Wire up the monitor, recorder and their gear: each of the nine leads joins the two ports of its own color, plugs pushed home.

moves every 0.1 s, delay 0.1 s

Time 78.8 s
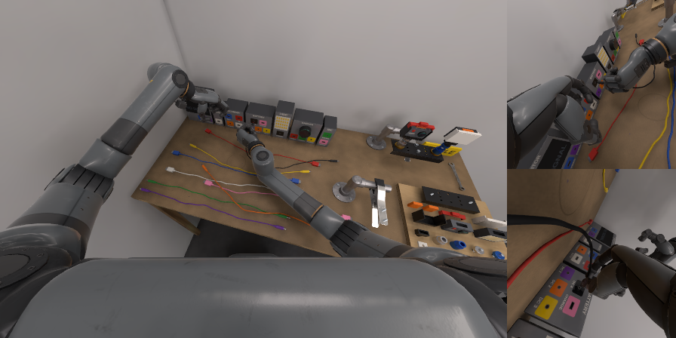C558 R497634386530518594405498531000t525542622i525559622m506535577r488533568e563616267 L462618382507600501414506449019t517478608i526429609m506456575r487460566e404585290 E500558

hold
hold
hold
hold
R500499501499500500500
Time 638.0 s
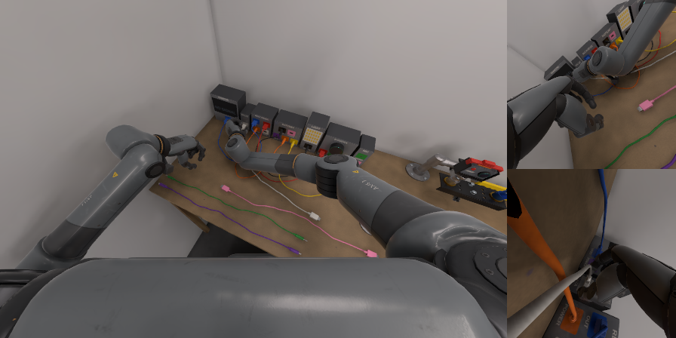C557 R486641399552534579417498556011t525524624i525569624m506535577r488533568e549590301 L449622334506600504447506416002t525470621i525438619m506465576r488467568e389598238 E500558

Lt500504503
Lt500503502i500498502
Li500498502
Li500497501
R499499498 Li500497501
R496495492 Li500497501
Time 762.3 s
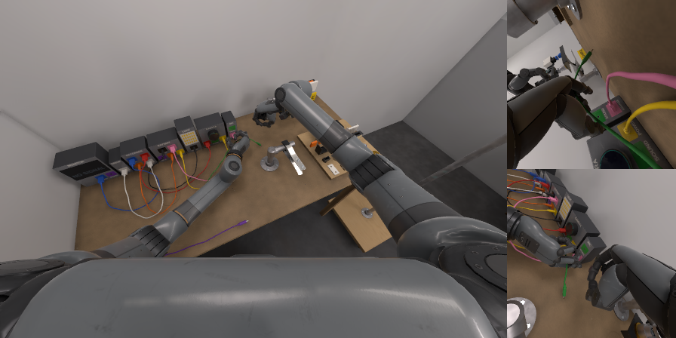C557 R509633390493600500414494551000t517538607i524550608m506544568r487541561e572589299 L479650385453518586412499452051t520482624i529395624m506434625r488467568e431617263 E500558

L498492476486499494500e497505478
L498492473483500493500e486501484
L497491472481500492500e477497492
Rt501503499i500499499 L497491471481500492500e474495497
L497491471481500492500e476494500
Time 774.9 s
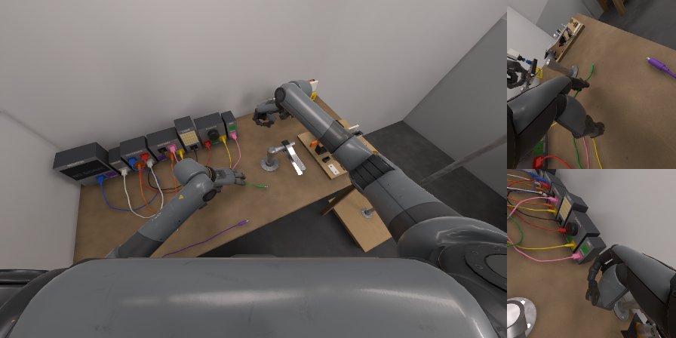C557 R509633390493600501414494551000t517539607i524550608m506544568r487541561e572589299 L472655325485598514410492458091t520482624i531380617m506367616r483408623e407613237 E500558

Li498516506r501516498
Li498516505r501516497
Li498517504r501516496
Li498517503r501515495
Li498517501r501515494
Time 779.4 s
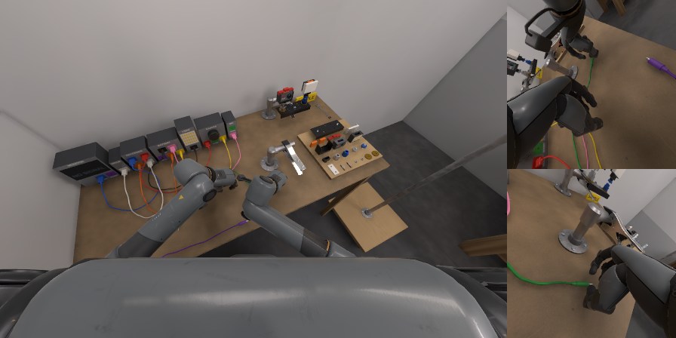C557 R519661330502600507564494577011t517528607i526565609m506544575r487540567e568621246 L472656324485598514410492458013t520474624i525432625m506455616r488467568e407613237 E500558

R499504501
R498509501
R498511501500500501500
R499510500
R500506500
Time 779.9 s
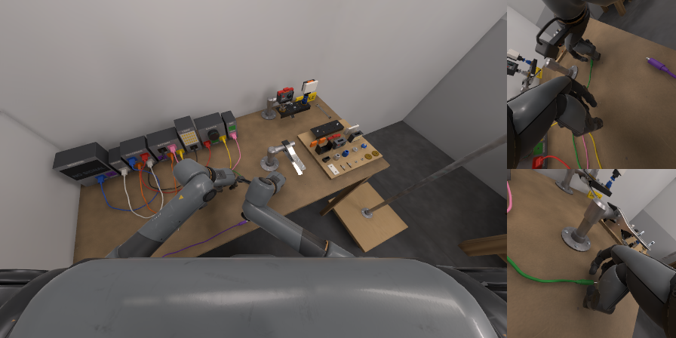C557 R518665330501600506564494577011t517528607i526565609m506544575r487540567e568621246 L472656324485598514410492458013t520474624i525432625m506455616r488467568e407613237 E500558

hold
R501500500
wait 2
R500502500
R500504500
R500504500
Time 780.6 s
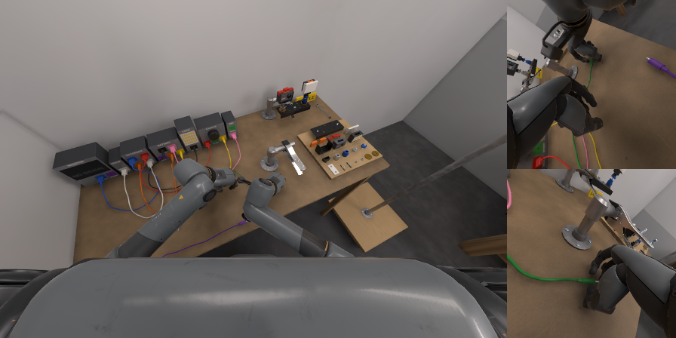C557 R518666330501600506564494577011t517528607i526565609m506544575r487540567e568621246 L472656324485598514410492458013t520474624i525432625m506455616r488467568e407613237 E500558

R500500500t501500501
hold
hold
hold
hold
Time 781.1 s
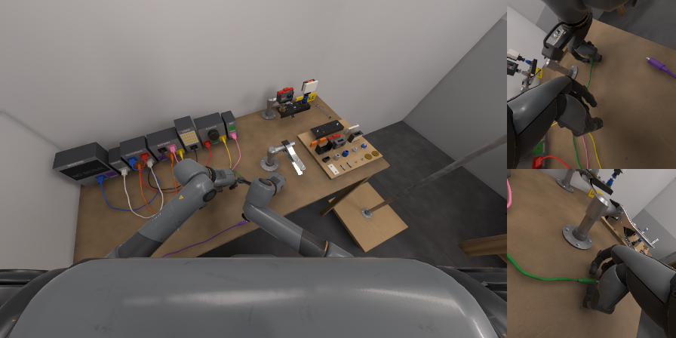C557 R518666330501600506564494577011t517528607i526565609m506544575r487540567e568621246 L472656324485598514410492458013t520474624i525432625m506455616r488467568e407613237 E500558

hold
Rt500503500i499496500
Rt500504500i499495500
hold
Rt500503500i499495500
Ri500495500
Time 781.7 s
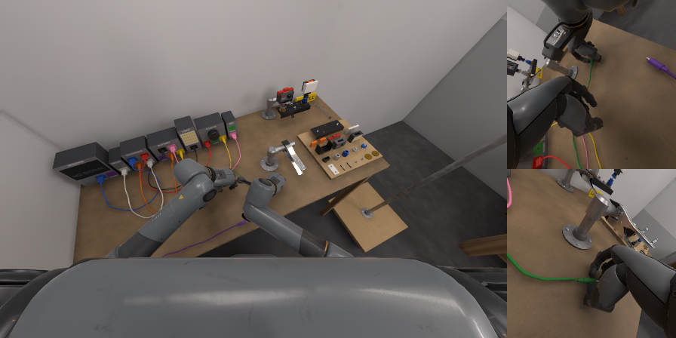C557 R518667330501600506564494577005t517531607i525560609m506544575r487540567e568621246 L472656324485598514410492458013t520474624i525432625m506455616r488467568e407613237 E500558

Ri500495500
Rt500502500i500495500
Rt500503500i500495500
Rt500499500i500499499
R500501500t501502499i500498498m500500499r500500499
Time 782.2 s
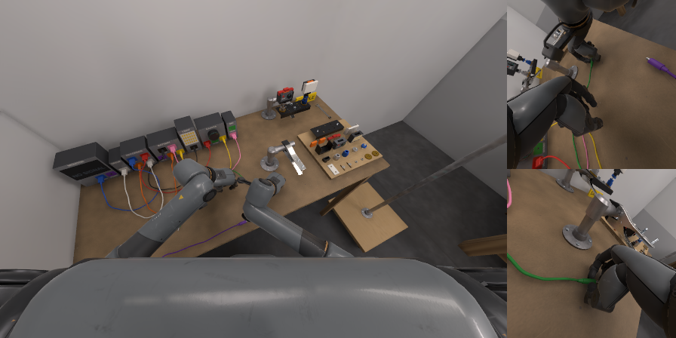C557 R518666330501600507564494577000t517533608i525554610m506544575r487540567e568621246 L472656324485598514410492458013t520474624i525432625m506455616r488467568e407613237 E500558

Rt501503498i500497497m500500497r500500497
Rt501504499i500496498
R500501500m500500497r500500497
R500502500m500500497r500500497
Rm500500497r500500497
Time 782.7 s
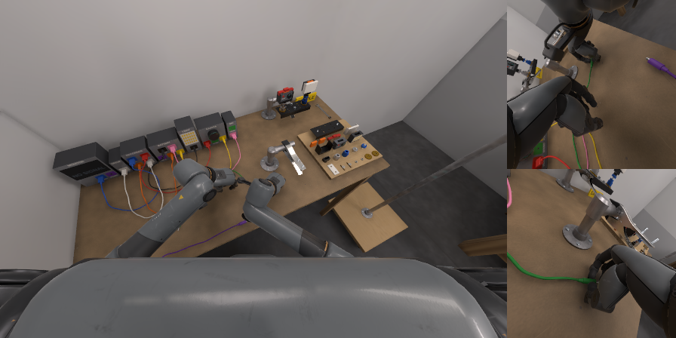C557 R518667330501600507564494577000t517533607i525554608m506544572r487540563e568621246 L472656325485598514410492458013t520474624i525432625m506455616r488467568e407613237 E500558

Rm500500497r500500497
hold
Rm500500497r500501498
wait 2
R500494500t501505499i500496498m500500499r500501499 L496498497501500501500
R500485500t501508497i499492496 L492495495503500501500
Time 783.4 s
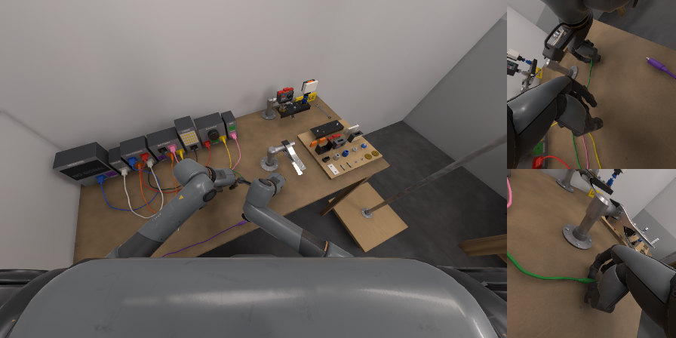C557 R518667330501600507564494577000t517534607i525554608m506544566r487541559e568621246 L472656325485598514410492458013t520474624i525432625m506455616r488467568e407613237 E500558

R497472503500496500500t501511495i499490494m500500499r500501499 L491491495505500502500
R493464506500491500500m500501498r500501499 L491489497507500503500
R487469512500483499500t502511495i499489493 L493486501510500504500
R483479517500475499500r500500499e513494521 L495484504512500505500
R481484518500472500500m500500499r500500499e516492522 L498483509514500506500
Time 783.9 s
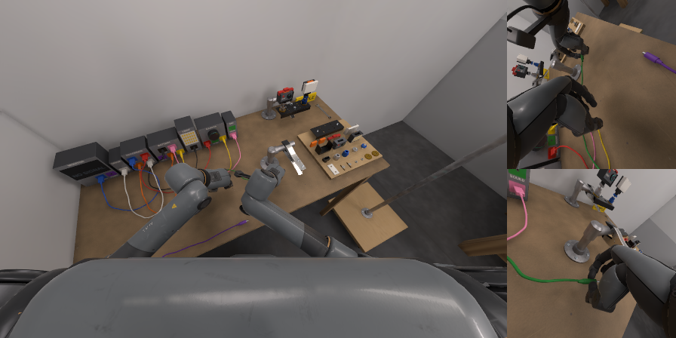C557 R515653333501600506552494585000t516535606i525553609m506545564r486543558e569620249 L467650323480595526410493457013t520474624i525432625m506455616r488467568e404611231 E500558

R480485518500472501500e515491521 L500483512514500507500
R480486518500472501500 L502482513515500507500
R480486519500472501500 L502482514515500507500
R480486519500472501500 L501483514515500507500
R480487519500472500500 L501483514516500507500
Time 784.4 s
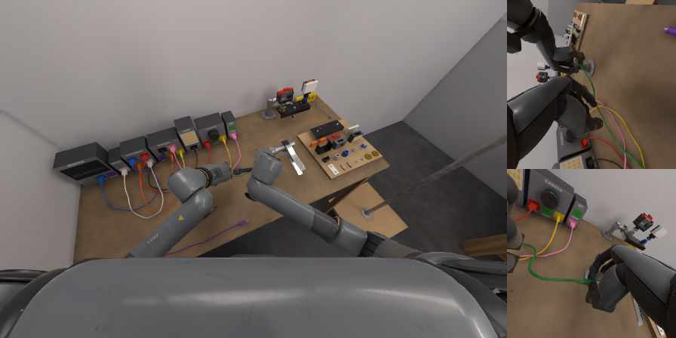C557 R504645343498600506501494600000t516535607i524553609m506545563r486543557e576615261 L466640330469581550411493455013t520474624i525432625m506455616r488467568e406612229 E500558

R480488519500472500500 L502484514516500506500
R480490519500472501500 L502487514515500506500
R479493520500472501500 L502489515515500507500
R479496521500472501500 L502492516515500507500e513506496
R479498521500472501500 L502495517516500507500e515507495
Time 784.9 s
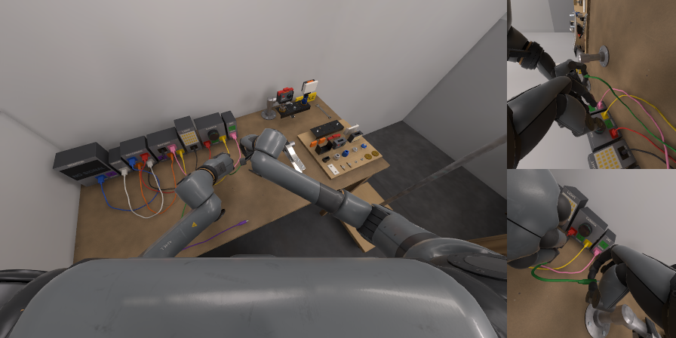C557 R493639354496600504450495586000t516535607i524553609m506545563r486543557e578607277 L467631339460559570412495453013t520474624i525432625m506455616r488467568e410614229 E500558

R478499521500472501500 L502498518516500507500e516507496
R478500522499472500500 L502502518515500506500
R478500522499472500500 L503504518515500506500
R478500522500473501500 L506507518514500506500
R478500521500474501500t504511495 L508508519511500505500
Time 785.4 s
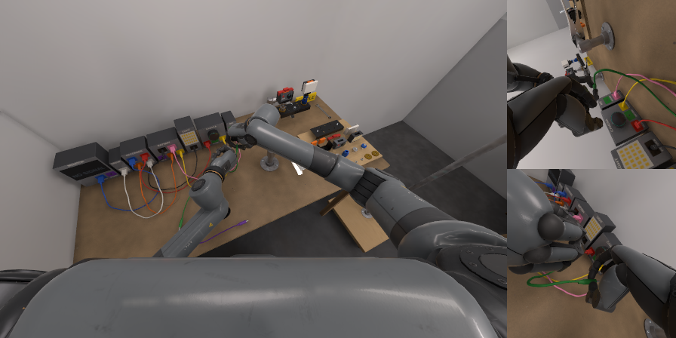C557 R481638365495600500413495548000t515535607i524553609m506545563r486543557e572593296 L468630349454531583412498452013t520474624i525432625m506455616r488467568e420618227 E500558

R482499518500477501500 L510508518509500504500
R486499513500483500500 L511507516507501503500
R492500507500490500500 L510505513
R496499503501495500500 L509502510
L506500505501500500500
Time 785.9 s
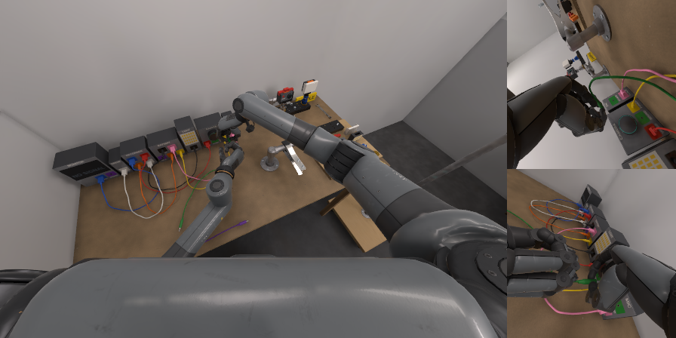C557 R472639373494600497401495514000t516535607i524553609m506545563r486543557e555583305 L474634358453517587412499452013t520474624i525432625m506455616r488467568e430621231 E500558

hold
L500500500
hold
hold
R500500500
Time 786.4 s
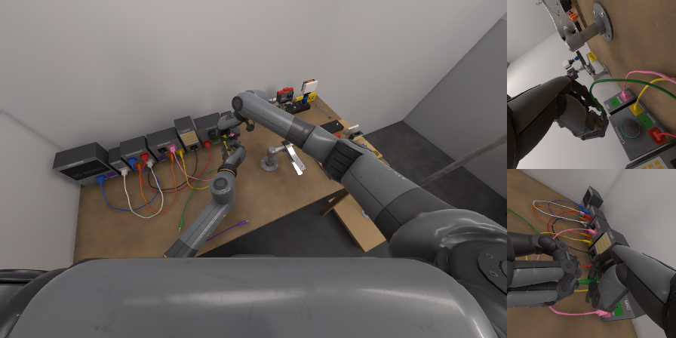C557 R471638374494600498401495512000t516535607i524553609m506545563r486543557e554582306 L476634360453516587412499452013t520474624i525432625m506455616r488467568e431621233 E500558

hold
hold
L500502503
L501505508502500501500e503501507
Rt505511496i499489493 L501506514503500501500
L499508518503501501500
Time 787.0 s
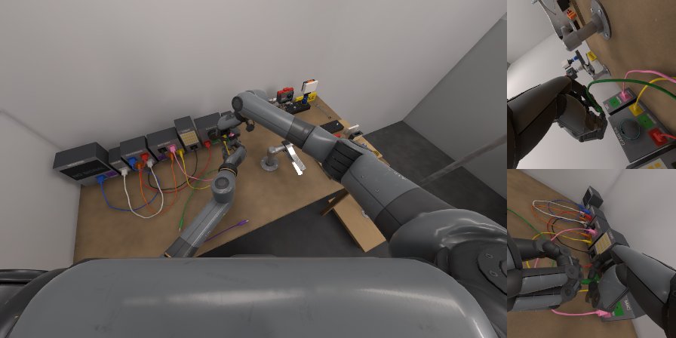C557 R471638374494600498401495512000t516535607i524553609m506545563r486543557e554582306 L476636362453514587412499452013t520474624i525432625m506455616r488467568e431621235 E500558

L498506515502501501500
L498503508
L499500503
hold
hold
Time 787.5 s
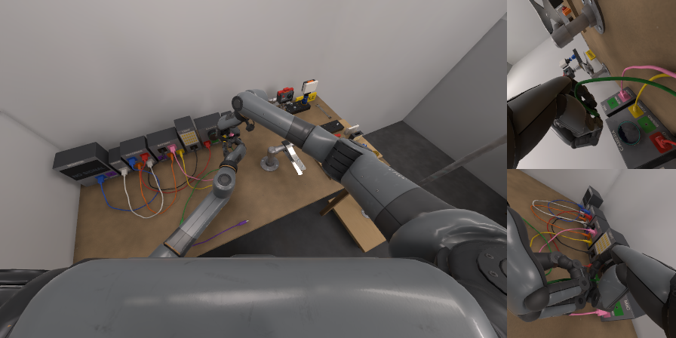C557 R471638374494600498401495512000t517536607i525553609m506545563r486543557e554582306 L475638367453512588412499453013t520474624i525433624m506455616r488467568e429621241 E500558

hold
hold
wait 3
L499500500
hold
L499500500
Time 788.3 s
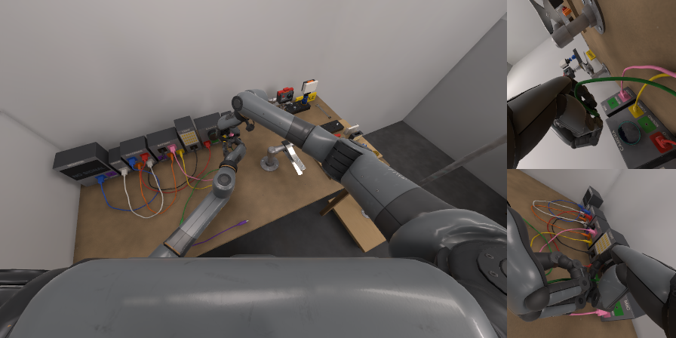C557 R471638374494600498401495512000t517536607i525553609m506545563r486543557e554582306 L475638367453512588412499453013t520474624i525433624m506455616r488467568e429621241 E500558

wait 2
L500500500
hold
Lt500490500i499508500
Lt501485499i499515495
Li499516495
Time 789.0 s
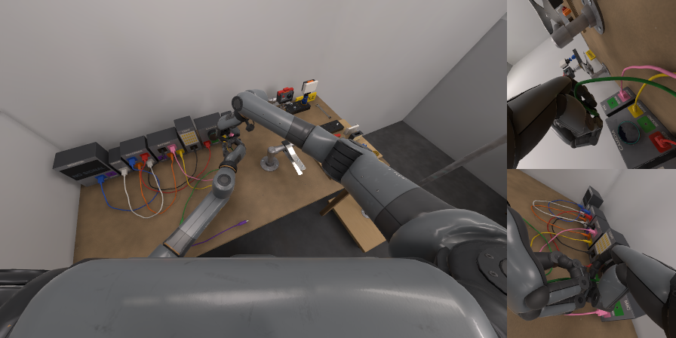C557 R471638374494600498401495512000t517536607i525554609m506545563r486543557e554582306 L475638367453512588412499453011t520472624i525433625m506455616r488467568e429621241 E500558

Li499515494
Lt501489497i499515494
Lt502484495
Lt502480492i499515493
Lt502477490i499514493
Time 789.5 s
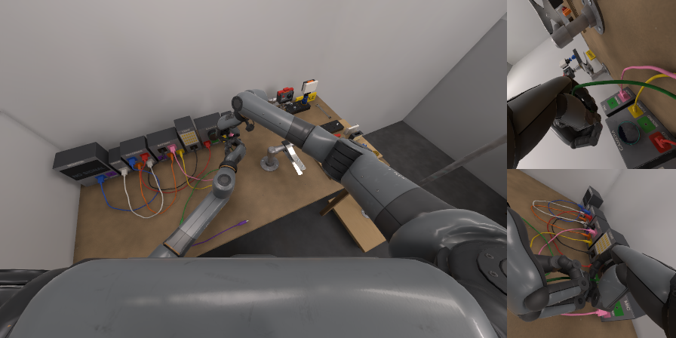C557 R471638374494600498401495512000t517536607i525554609m506545563r486543557e554582306 L475638367453512588412499453000t520463624i524445621m506455616r488467568e429621241 E500558

Lt503475488
Lt503474487m500500499
Lt504473485
Lt504472485
hold
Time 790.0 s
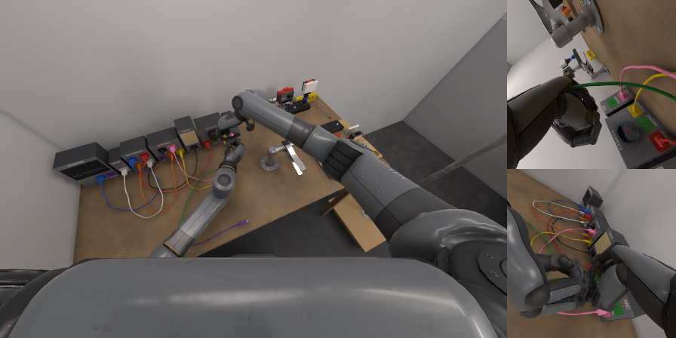C557 R472638374494600498401495512000t517536607i525554609m506545563r486543557e554582306 L475638367453512588412499453000t520458622i524444622m506455614r488467568e429621241 E500558

hold
hold
Ri499488491 Lt499505502m500498503
Rt503506498i499492495 Lt499504502m500498504
Rt501501500i500498499 L501498500
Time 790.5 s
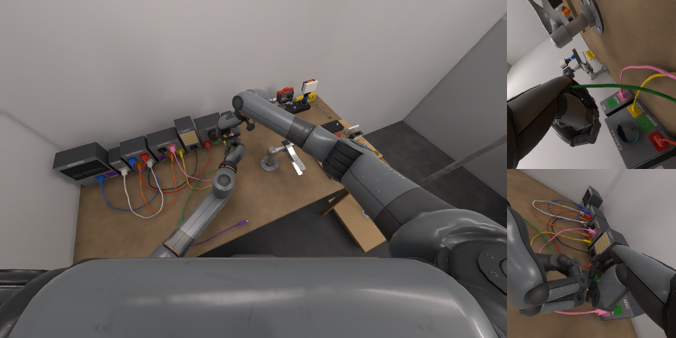C557 R472638374494600498401495512000t516536607i525554609m506545563r486543557e554582306 L475639367453512587412499453000t521455621i524445621m506456614r488467568e429621241 E500558

R499500499t500499500i500501500 L500498500m500495505
Rt500498500i500502500 L500497500i499509495m500492506
R500500500t500498500i500502500 Lm500489507
R500500500t500497500i500502500 L500498500m500487507
R500497500t501493501i501509500m500499503r500499502 Lm500488505
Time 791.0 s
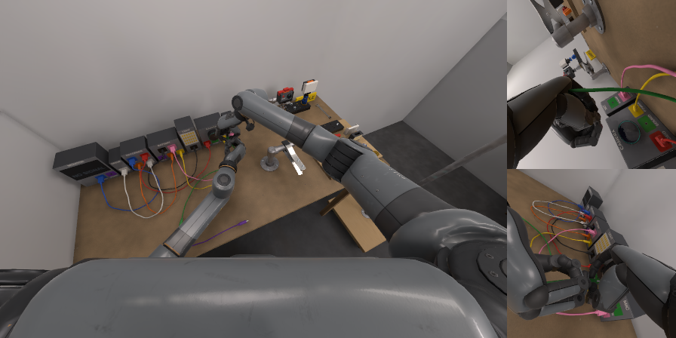C557 R472638374494600498401495512000t515534607i525556610m506545563r486543557e554582306 L475638367453512588412499453000t520461623i524448620m506456616r488467568e429621241 E500558

R500490502t502486500i501516499m500499507r500498506 L500500500m500494500
R505483506t503485500i501513499m500498507r500497507 Lm500501497
R519477512t503487500i500506499m500500507r500499506 Li500507496m500509493
R535474517t502495500m500500505r500500504 Lm500513492
R547475521t500503500r500500503 Lm500511493
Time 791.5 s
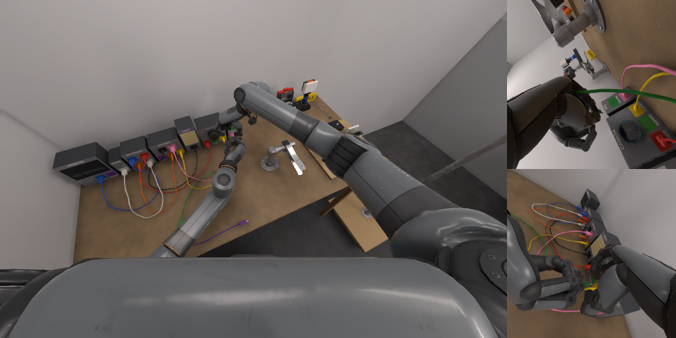C557 R475631377494600498401495512023t517517607i526571609m506543571r487540564e557580307 L475637367453512588412499453000t520462624i524451619m506450617r488467568e429621241 E500558

R549479521t499507500 L502501502m500509496
R541485518m500500501 L504503508m500506500
R530490513 L507507517499500500500m500502502
R517495508 L510514529498499499500m500495506e506497534
R507498504 L511518537498499498500m500488508e504493545
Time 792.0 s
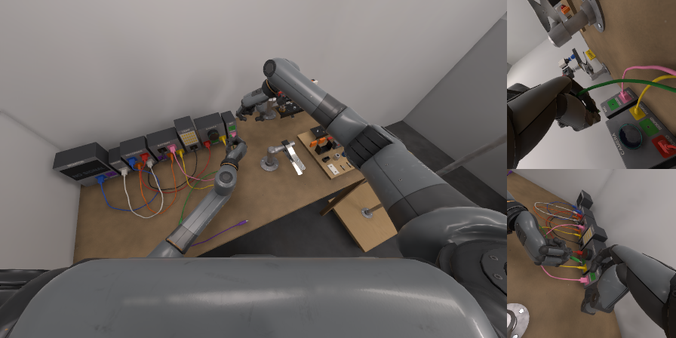C557 R498621386494600498401494512019t517522608i526570609m506543575r487540566e566574309 L477639371453512588412499453000t520463624i524452618m506461613r488467568e431621245 E500558

L506518536498500499500m500488506e503491542
R500501501 L501516528m500490503
L499510515m500495499
R499500498 L498504505m500501496
L499502500m500507494
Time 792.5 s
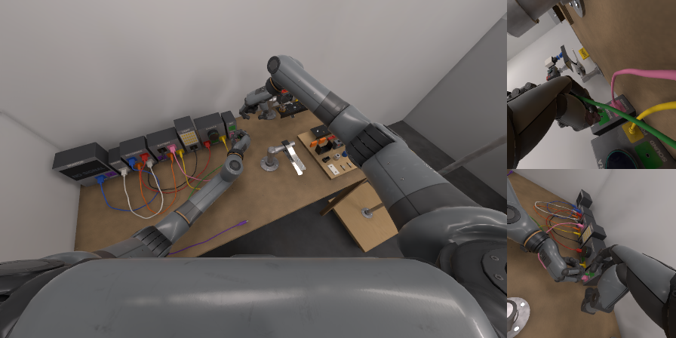C558 R499621387494600498401494512018t517522608i526570609m506543575r487540566e566574309 L480648386453515587412499452000t520463624i524452618m506448619r488467568e432617264 E500558

L500500500m500512492
Lm500508496
Lm500502501
Lm500498503
Lm500497503
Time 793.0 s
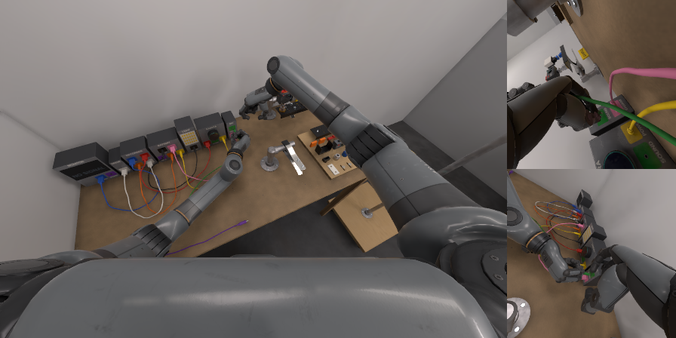C557 R499621387494600498401495512018t517522608i526570609m506543575r487540566e566574309 L480649387453515587412499452000t520463624i524452618m506458612r488467568e432617264 E500558

hold
hold
hold
hold
R500500500
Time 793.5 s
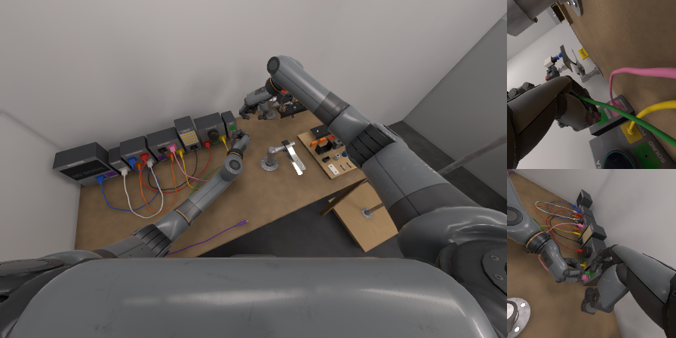C557 R499621387494600498401495512018t517522608i526570609m506543575r487540566e566574309 L480649387453515587412499452000t520463624i524452618m506455615r488467568e432617264 E500558

L500500499
L501499498
L502498497
L501496498
L500496500
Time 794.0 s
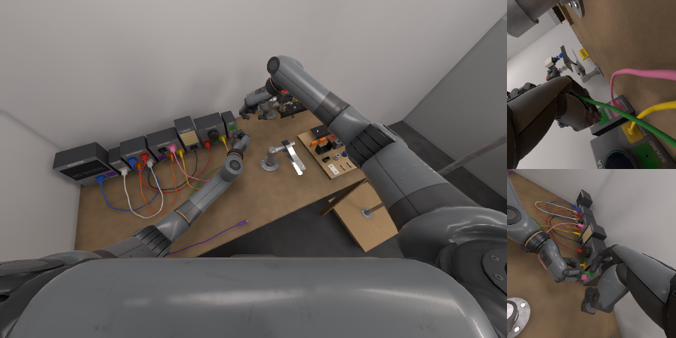C557 R499621387494600498401495512018t517522608i526570609m506543575r487540566e566574309 L480648386453515587412499453000t520463624i524452618m506455615r488467568e432617264 E500558

L500498500
hold
hold
L500500500500501504500
L500501499501503508500
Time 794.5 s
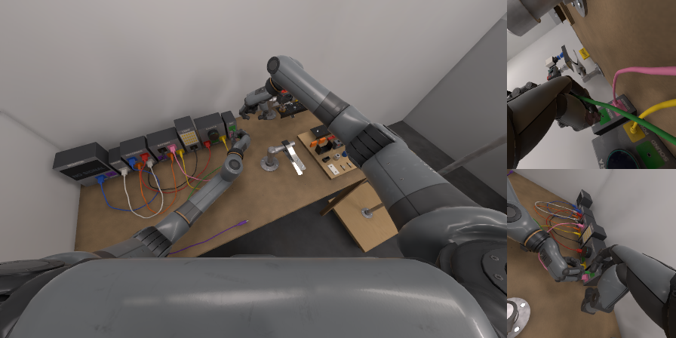C557 R499621387494600498401495512018t517522608i526570609m506543575r487540566e566574309 L480647386453515587412499452000t520463624i524452618m506455615r488467568e432617263 E500558

L499502499501504509500
L498502499500504509500
L498502499500504509500
L499502499501504509500
L499501499501504510500
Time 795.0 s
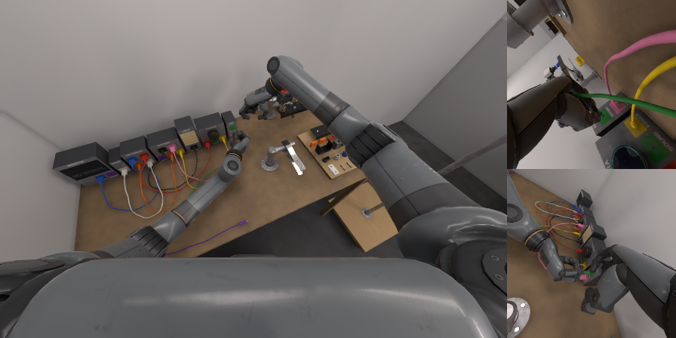C557 R499621387494600498401495512018t517522608i526570609m506543575r487540566e566574309 L480648385457507590410485459000t520463624i524452618m506455615r488467568e430617263 E500558

L498501499501503510500
L498501499501503509500
L499501499500504508500
L499500499500503505500
hold
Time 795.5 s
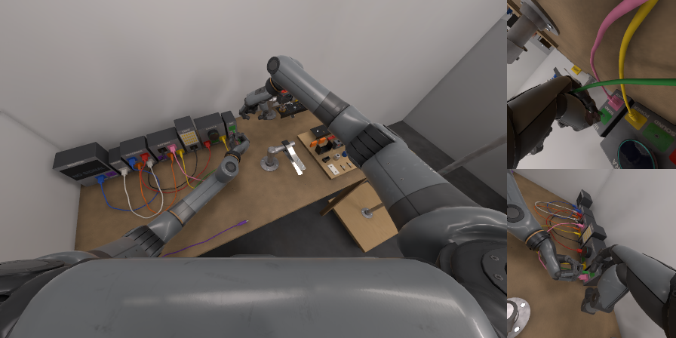C557 R499621387494600498401495512018t517522608i526570609m506543575r487540566e566574309 L479648385464498593411470465000t520463624i524452618m506455615r488467568e427616263 E500558

hold
hold
hold
L500498501
L500496502
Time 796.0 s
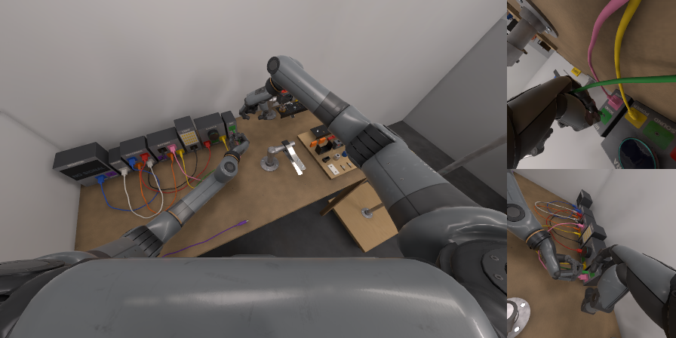C557 R499621387494600498401495512018t517522608i526570609m506543575r487540566e566574309 L479648385464498593412468466000t520463624i524452618m506455615r488467568e427616263 E500558

L499497502
L499499502
L498500503
L498500504
L499500503
